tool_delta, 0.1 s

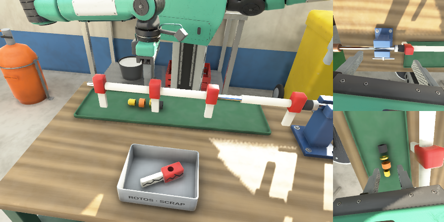R -42 328 578, 0 100 -1, -12 -1 -99, 39. L 420 190 426, 0 100 0, -96 0 29, 110. Camera 454, 2 62 79, 100 -3 0

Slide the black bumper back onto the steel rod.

R522487535500500500500 L500500500500500500500
